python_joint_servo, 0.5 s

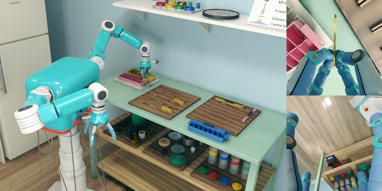R joints 86 82 -61 117 109 -98 -34, 391 -315 206, 0 0 -100, 0 100 0, 126, tips 0 -73 123, 72 0 123, 0 72 123, -72 0 123. L joints 40 128 -65 108 -61 63 -18, 258 613 109, 0 0 -100, 99 -15 0, 1, tips 0 7 122, 7 0 123, 0 -7 122, -7 0 123. Torso joints 398. Base. Camera 989 -1382 1006, -31 84 -44, 93 36 2
right.servo_j([1.501, 1.430, -1.057, 2.034, 1.899, -1.714, -0.591])
right.gripper.move(0.126)
right.move_thumb(0.000, -0.073, 0.123)
right.move_index(0.072, 0.000, 0.123)
right.move_middle(0.000, 0.072, 0.123)
right.move_ring(-0.072, 0.000, 0.123)
left.servo_j([0.701, 2.236, -1.132, 1.891, -1.072, 1.101, -0.315])
left.gripper.move(0.001)
left.move_thumb(0.000, 0.007, 0.122)
left.move_index(0.007, 0.000, 0.123)
left.move_middle(0.000, -0.007, 0.122)
left.move_ring(-0.007, 0.000, 0.123)
torso.move(0.398)
base.move(0.000, 0.000, 0.000)

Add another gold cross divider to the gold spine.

right.servo_j([1.500, 1.431, -1.057, 2.035, 1.899, -1.714, -0.591])
left.servo_j([0.658, 2.262, -1.305, 1.625, -0.907, 1.078, -0.356])
left.gripper.move(0.000)
left.move_thumb(0.000, -0.011, 0.109)
left.move_index(-0.023, 0.000, 0.098)
left.move_middle(0.000, 0.021, 0.100)
left.move_ring(0.023, 0.000, 0.098)
